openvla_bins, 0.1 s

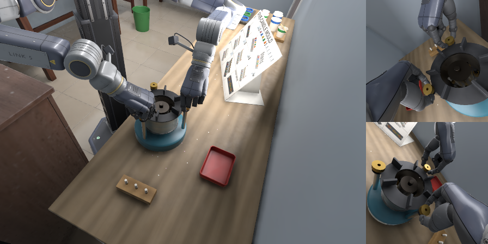R -127 -19 623, -9 63 77, 99 1 11, 10, tips 15 30 124, 15 66 125, 6 44 63, -10 43 56, -22 42 51. L 11 -55 670, -10 63 77, 28 -72 63, 11, tips 14 -28 124, 15 -64 125, 7 -45 63, -10 -42 56, -22 -42 51. Base. Camera 649, 10 -63 -77

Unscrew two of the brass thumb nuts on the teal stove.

128 128 128 130 118 116 0 128 129 128 129 126 127 128 129 128 128 128 128 128 128 128 128 128 128 129 118 116 0 129 126 128 128 129 128 128 128 128 128 127 128 128 128 128 128 128 128
